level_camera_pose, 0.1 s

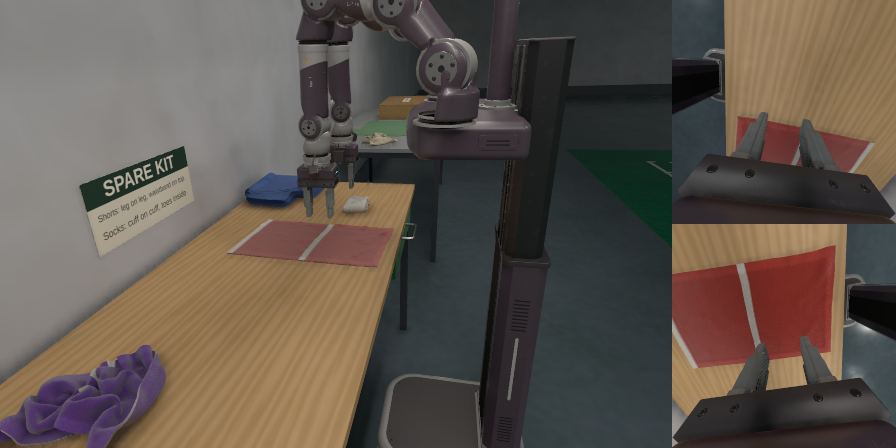R 3 392 1292, -1 100 0, 97 1 -24, 45. L -59 388 1039, 0 100 0, -97 0 24, 45. Base. Camera 1401, -2 38 93, 100 5 0
R501598573499600500597501476045 L485597510500600500403500524045 B500500500

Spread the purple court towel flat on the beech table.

L485597509500600501403500524045 B509552500
